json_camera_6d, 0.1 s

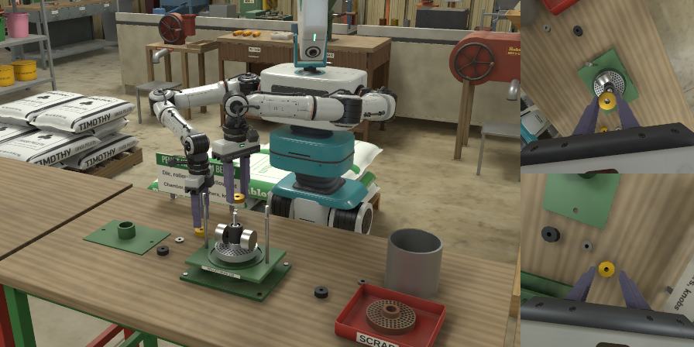R -191 149 1865, 1 93 37, 28 -36 89, 58. L -62 61 1573, 1 93 37, -76 25 -60, 38. Base. Camera 879, -1 -93 -37
{"right": {"position": [-0.191, 0.149, 1.865], "rotation": [-0.961, -0.094, 0.260, 0.276, -0.357, 0.892], "gripper": 0.058}, "left": {"position": [-0.062, 0.061, 1.573], "rotation": [0.655, 0.278, -0.703, -0.756, 0.250, -0.605], "gripper": 0.038}, "base": [0.000, 0.000, 0.000]}

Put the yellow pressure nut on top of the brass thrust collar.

{"right": {"position": [-0.191, 0.148, 1.865], "rotation": [-0.961, -0.095, 0.259, 0.276, -0.356, 0.893], "gripper": 0.058}, "left": {"position": [-0.068, 0.083, 1.581], "rotation": [0.655, 0.281, -0.701, -0.755, 0.245, -0.608], "gripper": 0.028}, "base": [0.000, 0.000, 0.000]}
